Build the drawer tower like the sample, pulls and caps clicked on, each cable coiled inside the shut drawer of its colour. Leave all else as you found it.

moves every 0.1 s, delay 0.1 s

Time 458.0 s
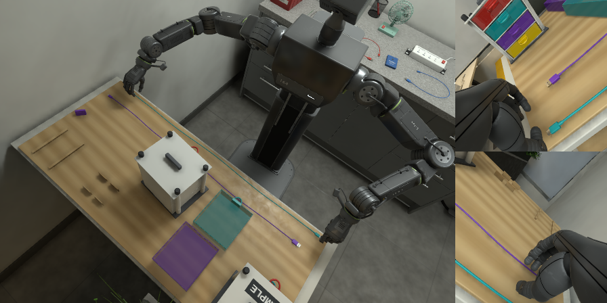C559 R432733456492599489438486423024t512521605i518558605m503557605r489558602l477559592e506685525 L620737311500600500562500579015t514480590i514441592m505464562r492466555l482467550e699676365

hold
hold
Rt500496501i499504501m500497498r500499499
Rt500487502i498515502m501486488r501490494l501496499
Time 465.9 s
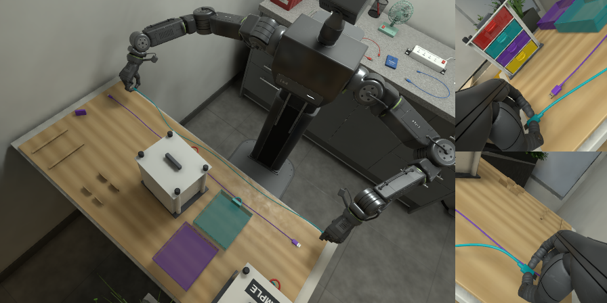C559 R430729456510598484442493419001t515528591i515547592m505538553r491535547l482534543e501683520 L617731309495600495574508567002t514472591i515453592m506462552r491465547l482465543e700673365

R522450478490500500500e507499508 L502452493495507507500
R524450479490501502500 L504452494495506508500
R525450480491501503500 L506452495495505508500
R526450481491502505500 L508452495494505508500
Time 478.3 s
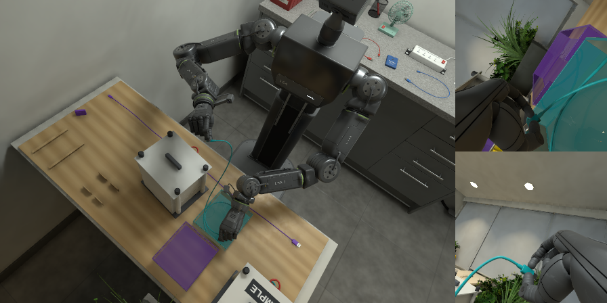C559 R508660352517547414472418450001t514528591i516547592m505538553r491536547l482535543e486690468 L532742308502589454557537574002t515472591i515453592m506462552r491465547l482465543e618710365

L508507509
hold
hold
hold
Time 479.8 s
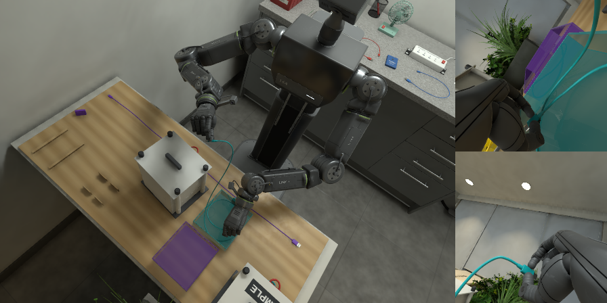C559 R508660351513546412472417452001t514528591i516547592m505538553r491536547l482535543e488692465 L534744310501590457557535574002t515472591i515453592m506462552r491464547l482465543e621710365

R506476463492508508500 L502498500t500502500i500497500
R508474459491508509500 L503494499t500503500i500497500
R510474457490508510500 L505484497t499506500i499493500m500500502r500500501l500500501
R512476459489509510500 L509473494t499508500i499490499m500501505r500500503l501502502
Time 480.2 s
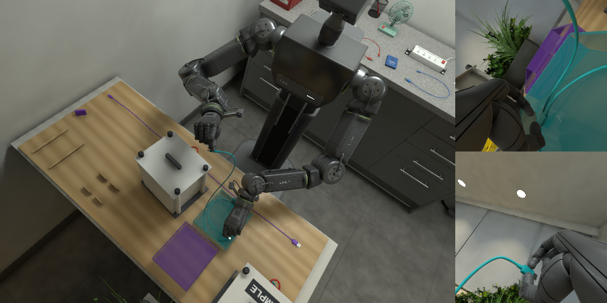C559 R510651337501538407476410463001t514528591i516547592m505538553r491536547l482535543e493695450 L534743310501590457557535574006t515475591i515450592m506462552r491465547l482465543e621710365

R515481464489509510500 L513462491t499505499i499492499m500502506r500499504l500501503
R517486471490509509500 L516454489m500501506r500501505l501502504
R522494481491509507500 L519450487i500499500m500500505r500501503l500501505
R527501490491509505500e541523478 L522449485500501500500r500500502
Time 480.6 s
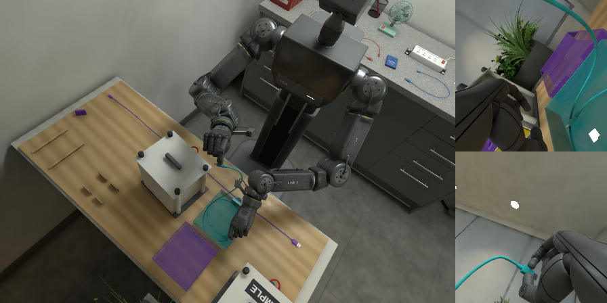C559 R515645324486524404484404478001t514528591i516547592m505538553r491536547l482535543e508700431 L539727306501590457557535574016t514480590i514441592m506464560r491466552l482468547e626707360

R533508500491509505500e543528486 L530449485499505501500r500500502
R539513507492510504500e540527493 L539449484499510503500m500500501
R542517512492510504500e534525499 L553449484498517506500r500500502e566481479
R543519514492511504500t504521487e525519503 L563450484498521509500
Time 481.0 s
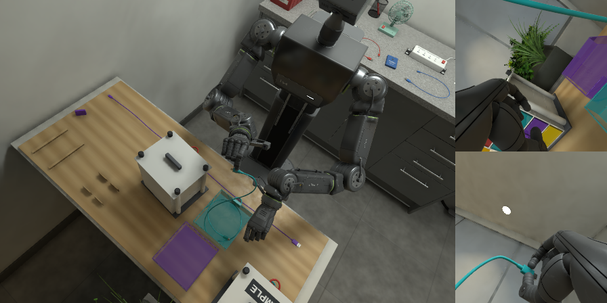C559 R525648324475515404487402488001t514528591i516547592m505538553r491536547l482535543e518707428 L549712301496590456562537569016t514480590i514441592m506464562r492466554l482468550e634703355

R539522514493511505500e515513504 L566454486498521509500r500500501
R532523514495511505500e506507504 L563460487499518509500
R519526511498510504500e504506505 L554469488499511507500
R506529506501511504500e505507505 L546477489500505505500
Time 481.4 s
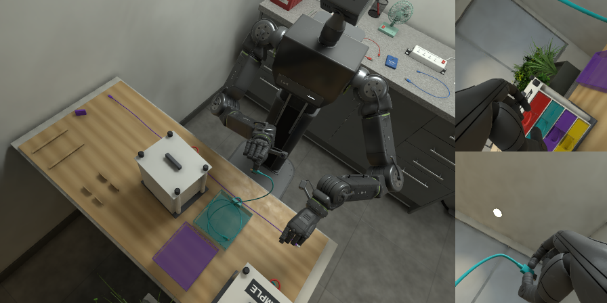C559 R539657329460506408492400497001t515528591i516547592m505538553r491536547l482535543e525713429 L574695295475587458572546551016t514480590i514441592m506464562r492466555l482468550e668692351

R492536502507512503500 L540482490501502503500
R482544499513513503500 L537485490501501503500
R472550497519514502500 L535487490
R465554495523515500500 L532489491500500502500
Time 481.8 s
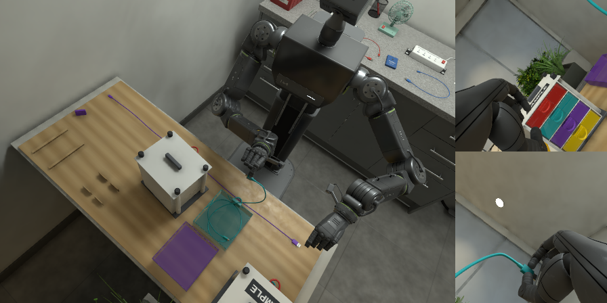C559 R535670329449513415495401488001t515528591i516547592m505538553r491536547l482535543e527716432 L586690292471586459572548550016t514481590i514441592m506464562r492466555l482468550e678687353

R460553493525516499500e499501503 L528492492
R458549492526516499500 L524494494
R460539490525514500500 L515497496
R464528488524511500500
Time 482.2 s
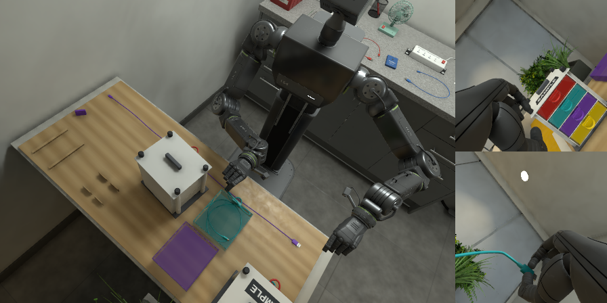C559 R521689326434535434490409461001t515528591i516547592m505538553r491536547l482535543e527717434 L596688289470586459571549550016t514481590i514441592m506464562r492466555l482468550e686681356

R469515486522508501500
R472505483520506503500
R473500480520505505500 L500499502
R473499478520505506500
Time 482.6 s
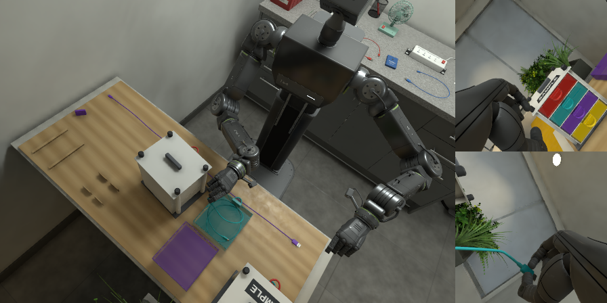C559 R509695321427549452488422439001t515528591i516547592m505538553r491536547l482535543e526713429 L596687288470586459571549550016t514481590i514441592m506464562r492466555l482468550e687680356

R474499478519504507500
R476498479518504507500
R479498482516504507500
R483499486514504506500
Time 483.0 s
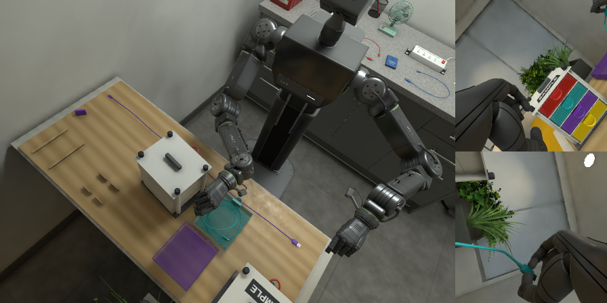C559 R499696312419551470490439421001t515528591i516547592m505538553r491536547l482535543e525701418 L596687288470586459571549550016t514480590i514441592m506464562r492466555l482468550e688680356

R489501491511504505500
R497506496508503503500
R505519501506500503500e504499497
R512533504506498502500e501505503
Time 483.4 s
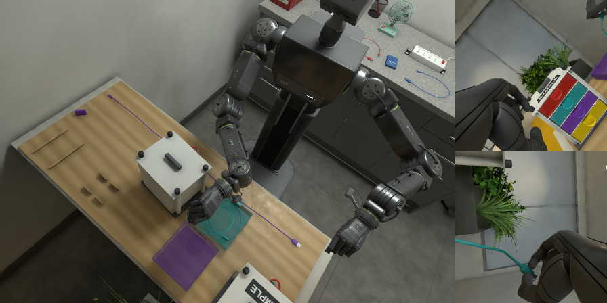C559 R497697310416550479490447416001t515528591i516547592m505538553r491536547l482535543e526697414 L597687288470586459571549550016t514481590i514441592m506464562r492466555l482468550e688680356

R517547507505496502500e500510507
R521554508504495501500e503515510
R522554510503494501500
R522548511503495501500
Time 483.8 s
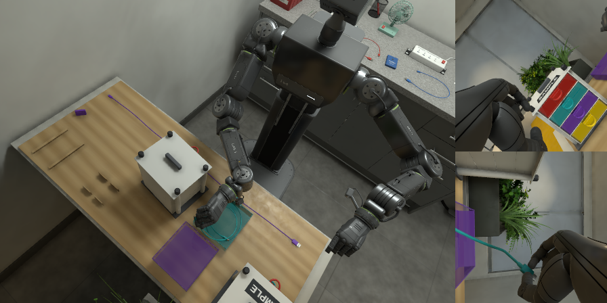C559 R503713312415549478495452412001t515528591i516547592m505538553r491536547l482535543e527700416 L596687288470586459571549550016t514481590i514441592m506464562r492466555l482468550e688680356

R518533513502496500500
R514519515
R509507517499501497500
R505502518497503496500
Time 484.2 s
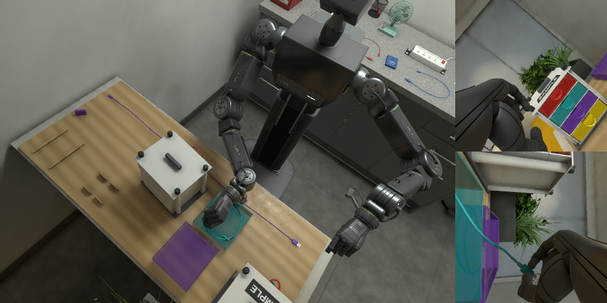C559 R509725316416549475499454411002t515528591i516547592m505538553r491536547l482535543e528707421 L597687288470586459571549550016t514480590i514441592m506464562r492466555l482468550e688680356

R503499518495505494500
R503499519494506492500
R503498517493506491500
R503500515492506491500
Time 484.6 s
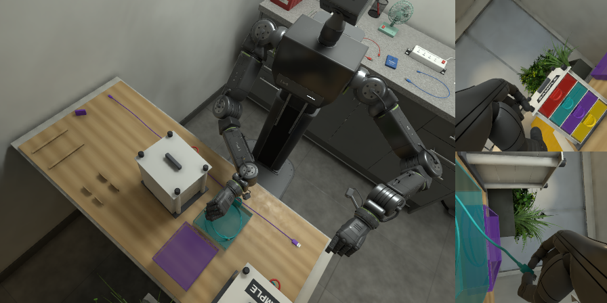C559 R511725322419554477490449414002t515528591i516547592m505538553r491536547l482535543e528711425 L596687288470586459571549550016t514481590i514441592m506464562r492466555l482468550e688680356

R503504512492507489500
R504511510493509487500
R505520507494511483500
R506530506495513479500e518501493
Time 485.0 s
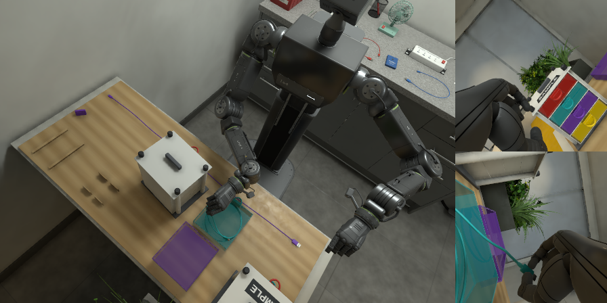C559 R512728326426564479475444421002t515528591i516547592m505538553r491536547l482535543e530714428 L596687288470586459571549550016t514480590i514441592m506464562r492466555l482468550e688680356

R505538504495514475500e514497490
R505541503496513474500e508494489
R503530503497509481500e504495491
R502514502499505490500
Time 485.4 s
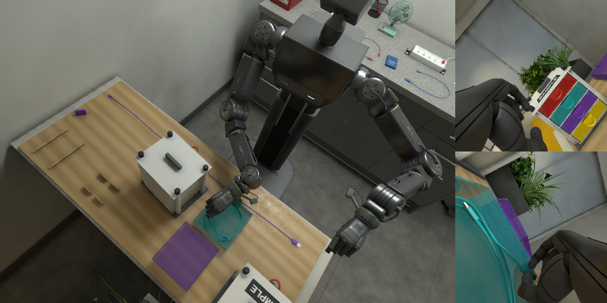C559 R515743327446583486446453430002t515528591i516547592m505538553r491536547l482535543e535714425 L597688288470586459571549550016t514481590i514441592m506464562r492466555l482468550e688680356

hold
hold
hold
hold
hold
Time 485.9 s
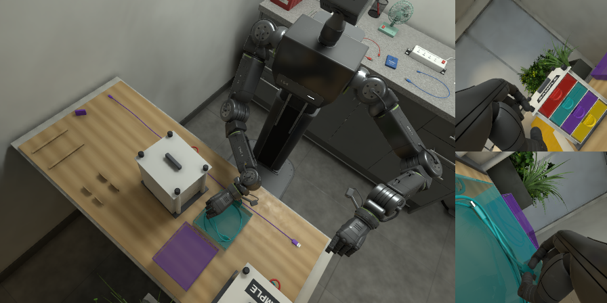C559 R515744327448585487443455431002t515528591i516547592m505538553r491536547l482535543e536713424 L597687288470586459571549550016t514480590i514441592m506464562r492466555l482468550e688680356

R498499502 L499499502
R497499502 L498500503
hold
hold
hold
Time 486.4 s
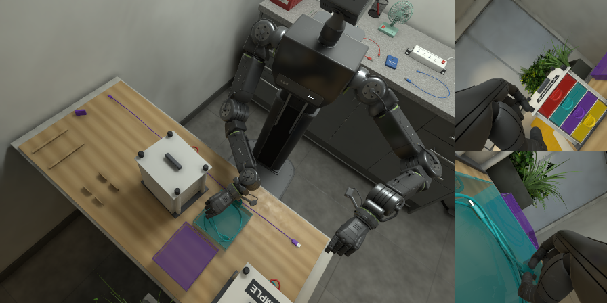C559 R514744327448585487443455431002t515528591i516547592m505538553r491536547l482535543e535713424 L596688288470586459571549550016t514481590i514441592m506464562r492466555l482468550e687680356

Rt502519488i505481485
Rt501509495i502491494
Rt500499500i501500500
Ri499501500
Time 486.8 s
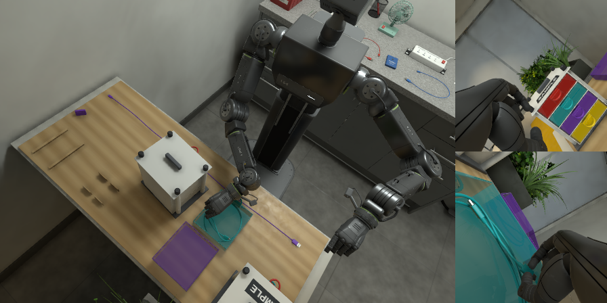C559 R514744327448585487443455431002t515528591i516547592m505538553r491536547l482535543e535713424 L596688288470586459571549550016t514480590i514441592m506464562r492466555l482468550e687680356

Rt500498500i499502500
Rt500497500i499503500
Rt500496500i499504500
Rt499494500i498509500m500499504r500499503l500499503
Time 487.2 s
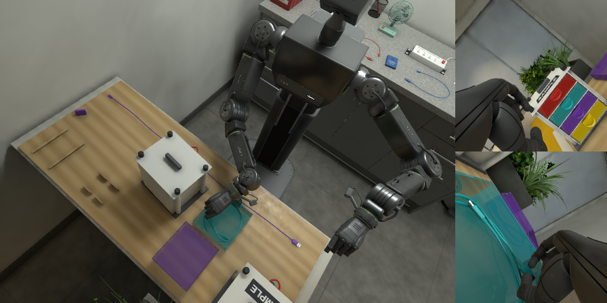C559 R514744327448585487443455431004t515526591i516549592m505538553r491536547l482535543e535713424 L596688288470586459571549550016t514480590i514441592m506464562r492466555l482468550e687680356

Rt499497499i499507499m500499506l500499502
Rm500499506r500498506l500499503
Rm500500505r500500504l501498503
R499497501r500500503l501498503
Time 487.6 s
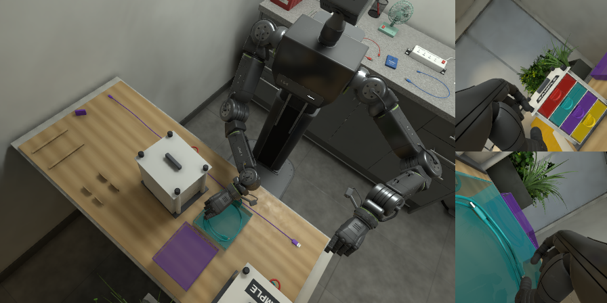C559 R514744327448585487443455431012t515521590i514557592m505536558r491535550l481534545e535713424 L596688288470586459571549550016t514480590i514441592m506464562r492466555l482468550e687680356

R499494501m500500502r500500502l501499503e495496498
R500487502e493495498
R500481502m500500501r500500502
R500474502l500500501
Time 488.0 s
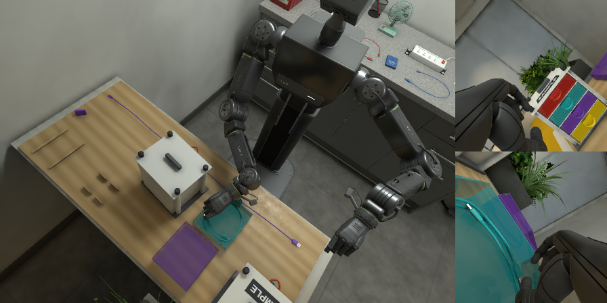C559 R514742327448585487443455431012t514522590i515557591m505536562r492534554l482533549e533712424 L596688288470586459571549550016t514480590i514441592m506464562r492466555l482468550e687680356

R499470501r500500501l500500501
R500470502
R500472502
R500478502
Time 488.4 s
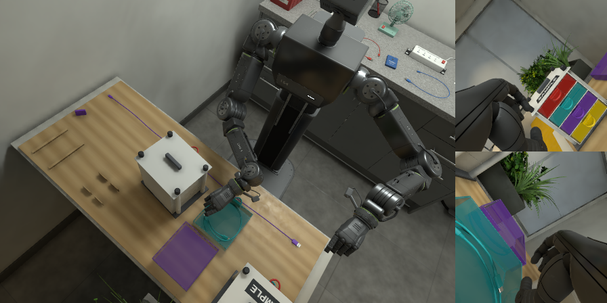C559 R514732327448585487443455431012t514522590i515557591m505536562r492534555l482533550e531711423 L596688288470586459571549550016t514480590i514441592m506464562r492466555l482468550e687680356

R499484501
hold
R500496501
hold
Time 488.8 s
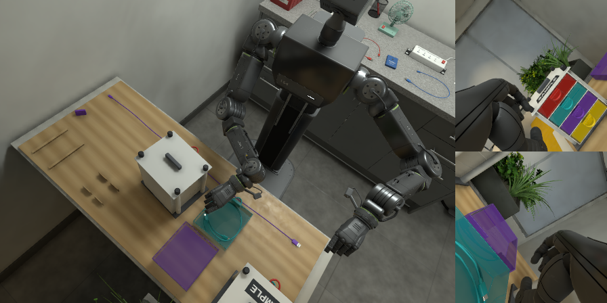C559 R514727327448585487443455431012t514522590i515557591m505536562r492534555l482533550e531710423 L596688288470586459571549550016t514480590i514441592m506464562r492466555l482468550e687680356

hold
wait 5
R500499502 B498501499
B490506496
B478513491
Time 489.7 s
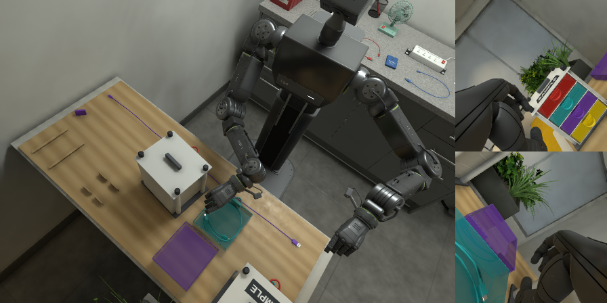C559 R514727327448585487443455431012t514522590i515557591m505536562r492534555l482533550e531710423 L596688288470586459571549550016t514481590i514441592m506464562r492466555l482468550e688680356

R503497504499500500500 B466521486
B457527482
R504497503 L505497503500500501500 B453529481
B456527482
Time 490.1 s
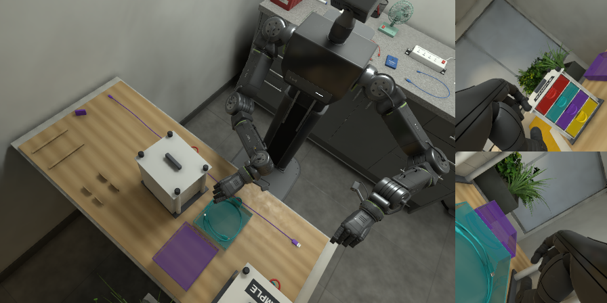C559 R526726340448585489440454434012t514522590i515557591m505536562r492534555l482533550e549710437 L605687298468586460573549547016t514481590i514441592m506464562r492466555l482468550e703680362

B463523484
L494502499 B473516488
B487508494
hold
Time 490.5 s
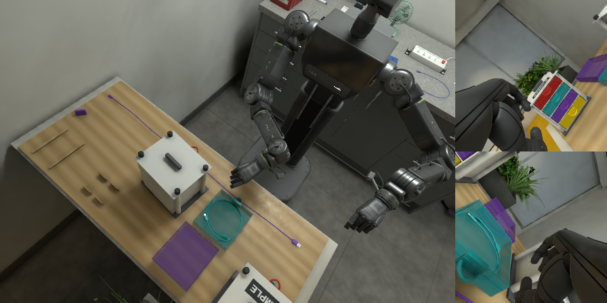C559 R536726351447584491437454437012t514522590i515557591m505536562r492534555l482533550e561710444 L615687305466586462575550544016t514481590i514441592m506464562r492466555l482468550e710681364

hold
hold
hold
hold
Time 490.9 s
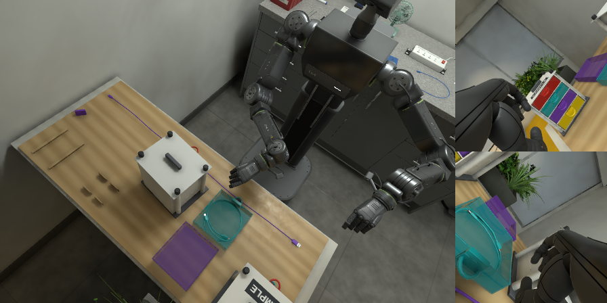C559 R535727350448585491437455437012t514522590i515557591m505536562r492534555l482533550e561710445 L613688304466586462575549544016t514480590i514441592m506464562r492466555l482468550e710681364

hold
hold
hold
Rt500500501i500500501
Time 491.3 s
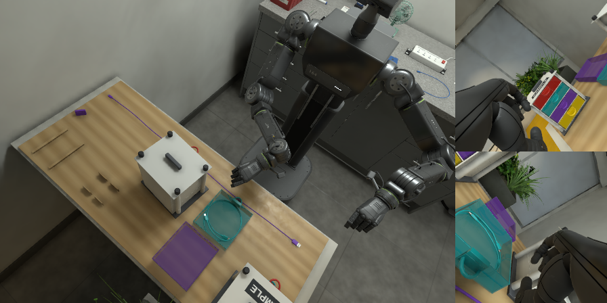C559 R536727351447585491437454437012t514522590i515557591m505536562r492534555l482533550e561710445 L614688305466586462575549544016t514480590i514441592m506464562r492466555l482468550e711680364

Rt500498504i499505507m500500506r500499502
Rt500487512i500516512m499507523r500497513l501498507
Rt502477513i501526511m498529538r498513537l500503526
Rt501472508i503523506m498550535r496543544l497526540
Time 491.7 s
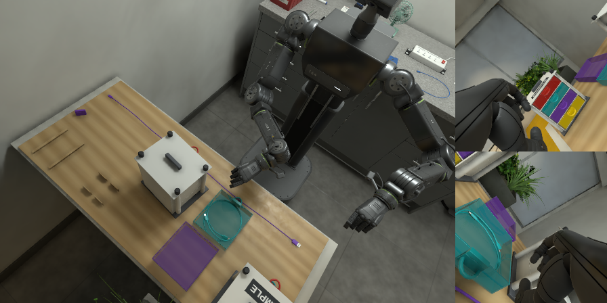C559 R536727351447585491437454437019t514518595i514564599m505536571r492532559l482532551e561710445 L614688305466586462575549544016t514480590i514441592m506464562r492466555l482468550e711680364

Rt499481502i503515501m499545519r498554531l493552529
Rt497491499i503506499r500543510l494550510
Rt498496499m500510499r501518499l498528497
Rr500508499l500510496
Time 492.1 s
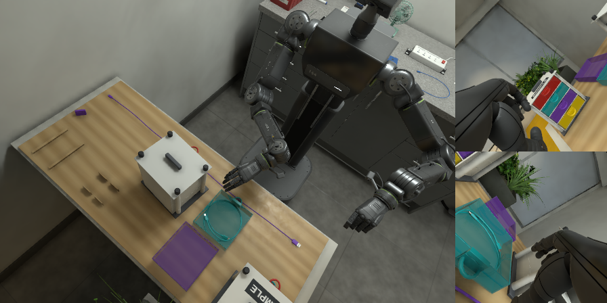C559 R536727351448585491437454437080t514491604i517587605m503587606r489585603l476581589e561710445 L614688305466586462575549544016t514480590i514441592m506464562r492466555l482468550e711680364

Rr500504499l500505497
hold
hold
R500499501t500503501i499500500m500499500r500499500l499500500
R501500499501498496500t500511501i500495500m500493500r500493500l500494503
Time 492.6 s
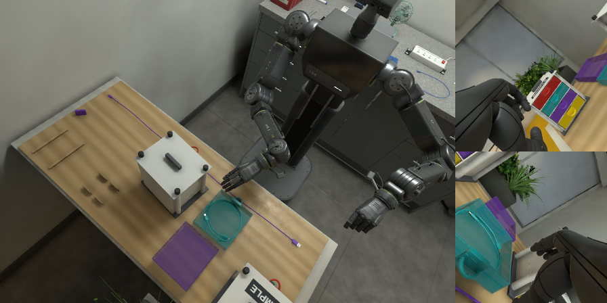C559 R536727351448585491437454437080t513489603i518587605m503589605r489590602l477585587e561710445 L614688305466586462575549544016t514481590i514441592m506464562r492466555l482468550e711680364

R502500495502495491500t499516501i500489500m500488500r500488500l500490504
R503502487505491482500t499513500i500489500m500487500r500488500l500489503
R504503481507487475500t500511500i500489500m500487500r500488500l500488502e489478485
R506504476508485470500t500512500i500488500m500488500r500488500l500490500e482465479
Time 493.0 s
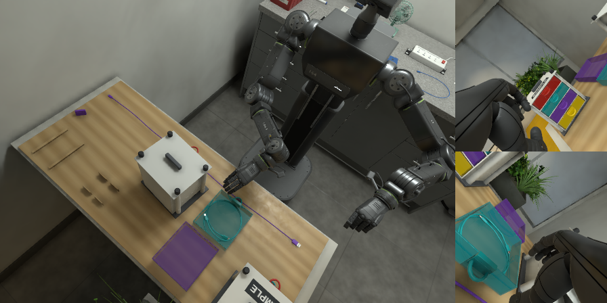C559 R538728347465593492436470429055t512506604i517574605m503575605r489576602l477571593e560707442 L614688305466586462575549544016t514480590i514441592m506464562r492466555l482468550e711680364

R506503476509486469500t500513500i500489500m500488500r500488500e481457476
R505501481507490474500t500512500i500489500m500488500r500488500l500493499e486460478 L500499502
R504499487505493481500t500510500i500489500m500488500r500488500l500497500e492468483
Rt501507499i500495499m500498500r500493500l500496500
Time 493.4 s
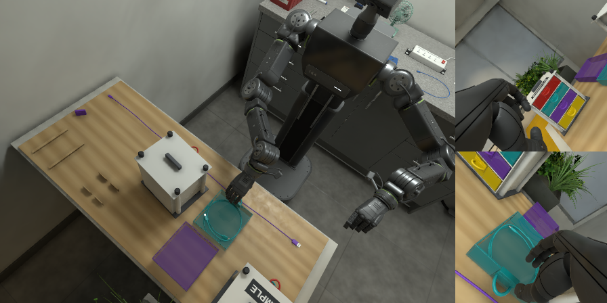C559 R541730339496600499442497419026t513520605i518559606m503559605r489560602l477561592e555694435 L614688305466586462575549544016t514480590i514441592m506464562r492466555l482468550e711680364

R501499499501499495500t500499500i500498500m500499500r500499500l500499500
R500499501t500501500i500498500m500499500r500498500l500496500
Rt501514496i500491498m500494499l500497500
Rt500501500i500498500m500498500l500499500
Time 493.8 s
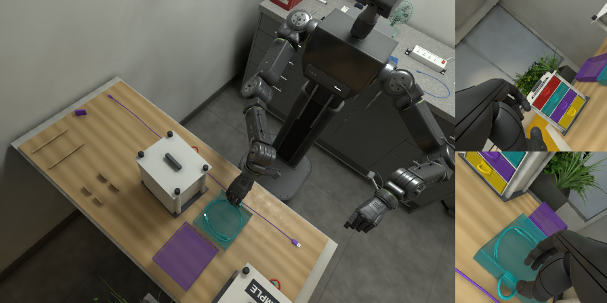C559 R541730338500600500442500418022t513522604i518556605m503558605r489557602l477559592e555692434 L614688305466586462575549544016t514480590i514441592m506464562r492466555l482468550e711680364

Rt500505499i500497500m500499500l500499500
Rt499494502i500503501e492490500
Re485481500
Re481474500
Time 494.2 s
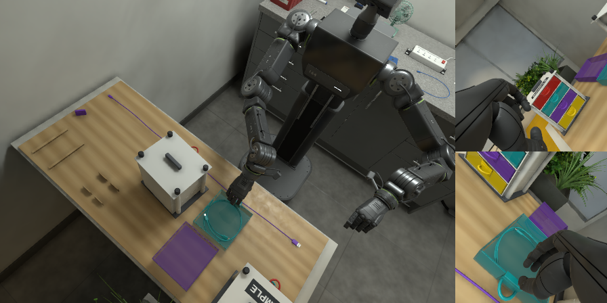C559 R541730338500600500442500418015t513526604i518553605m503556605r489556602l477557592e554691434 L614688305466586462575549544016t514481590i514441592m506464562r492466555l482468550e711680364

Ri500501500e483471498
Re485469497
Re488466497
Re493467493
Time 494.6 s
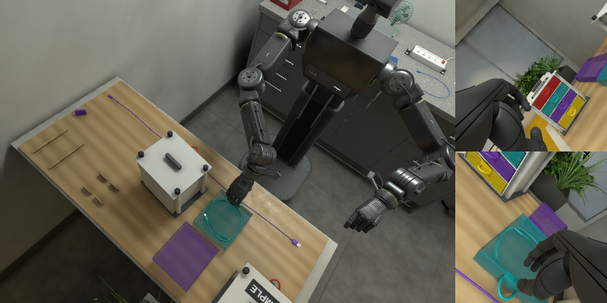C559 R541730338500600500442500418018t512524605i518555605m503556605r489556602l477557592e547682434 L614688305466586462575549544016t514481590i514441592m506464562r492466555l482468550e711680364

Re497467492
Re500468492
R500499502500499500500e503469492
Re507469490
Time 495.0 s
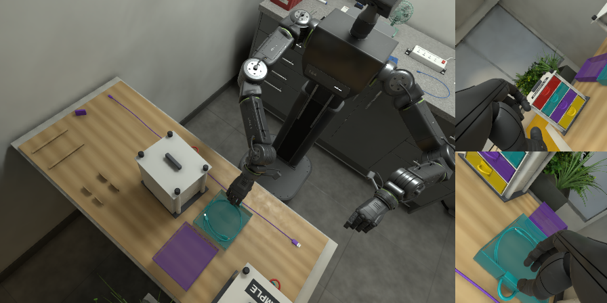C559 R541730338500600500442500418018t512524605i518555605m503556605r489556602l477557592e545670432 L614688305466586462575549544016t514480590i514441592m506464562r492466555l482468550e711680364

R500500503e511469488
R499499503e511475490
Re508485494
hold
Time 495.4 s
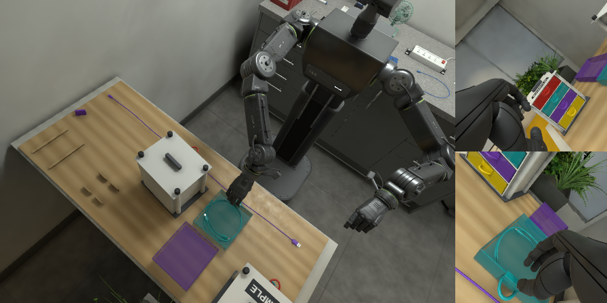C559 R541730338500600500443500418018t512524605i518555605m503556605r489556602l477557592e547659429 L614688305466586462575549544016t514480590i514441592m506464562r492466555l482468550e711680364

hold
hold
hold
R501503502
R501509502500501500500
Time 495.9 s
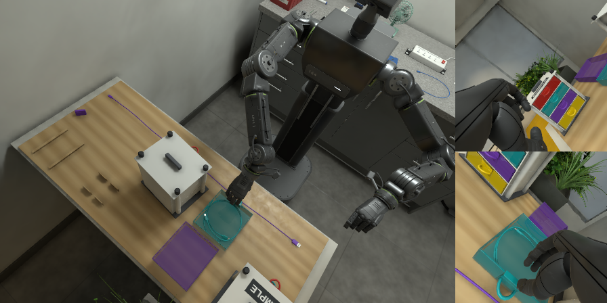C559 R541730338500600500443500418018t512524605i518555605m503556605r489556602l477557592e548657428 L614688305466586462575549544016t514480590i514441592m506464562r492466555l482468550e711680364

R501516502e502521500
R500522502e503527500
R499524502e504529500
R500522502e506524499
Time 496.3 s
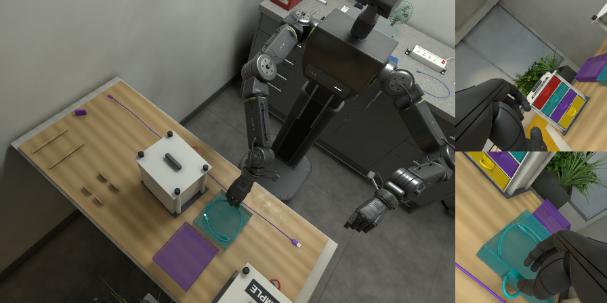C559 R541735338500600500442500418018t512524605i518555605m503556605r489556602l477557592e548662428 L614688305466586462575549544016t514481590i514441592m506464562r492466555l482468550e711680364

R501517502
R500511502
hold
Rt501498500
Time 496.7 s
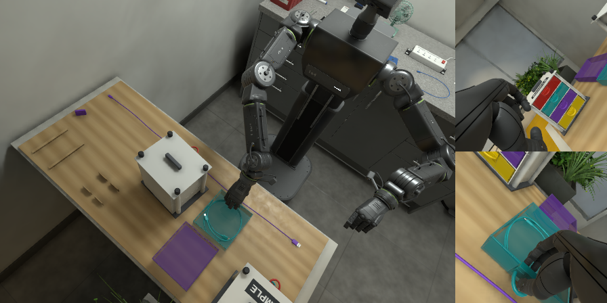C559 R541741338500600500442500418017t512525604i518555605m503556605r489556602l477557592e550668428 L614688305466586462575549544016t514481590i514441592m506464562r492466555l482468550e711680364

hold
R501500502t501501500i500498500m500498500r500497500l500497500
Rt501503500i500495500m500496500r500495500l500494500
Rm500496500r500495500
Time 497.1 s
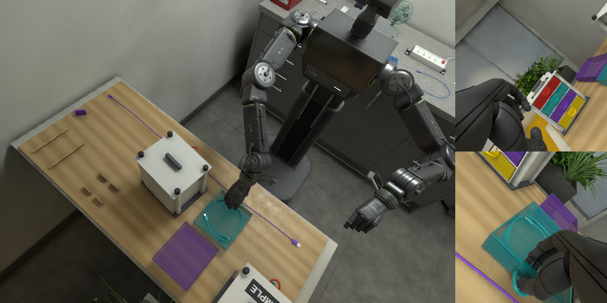C559 R541742338500600500442500418016t512526604i518554605m503555605r489555602l477556592e550669428 L614688305466586462575549544016t514480590i514441592m506464562r492466555l482468550e711680364

Rt500503500i500495500m500496500r500495500l500494500
Rt500503500i500495500m500496500r500495500l500494500
Ri500495500m500495500r500495500l500494500
Rt500498500i500500499m500495500l500495500
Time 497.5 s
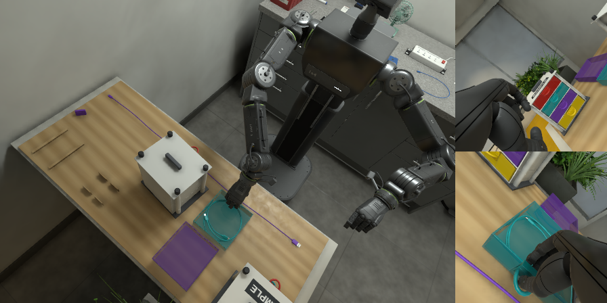C559 R541742338500600500442500418008t513529604i518549606m503550605r489549602l477549592e550669428 L614688305466586462575549544016t514481590i514441592m506464562r492466555l482468550e711680364

Rm500497500r500500499
Rt501514495i499491497m500498498r500497499
Rt503528488i499484494m501494496r501496498
Rt505536481i499479491m501491495r501495498
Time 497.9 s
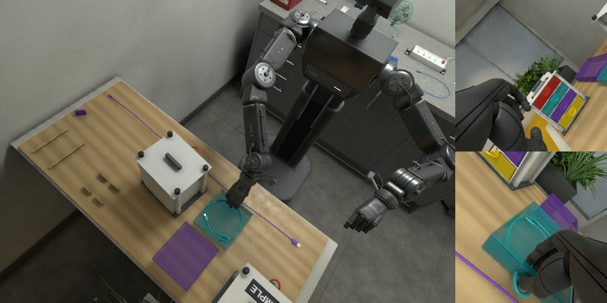C559 R541742338500600500442500418006t513529604i517547605m503547605r489547602l476544592e550669428 L614688305466586462575549544016t514480590i514441592m506464562r492466555l482468550e711680364

Rt505534481r501494498
Ri499479490
Rm500491495
Rr501493497
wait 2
R500498503499499501500
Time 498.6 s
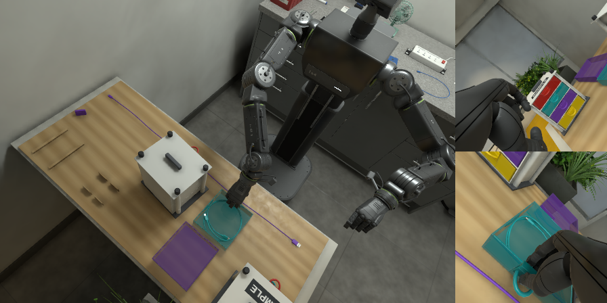C559 R541742338500600500442500418004t513530604i517547605m503547604r490546602l476544592e550669428 L614688305466586462575549544016t514481590i514441592m506464562r492466555l482468550e711680364

R500497503497498502500
R500496503494497504500
R501494503492495505500e488500509
R501490503490493506500
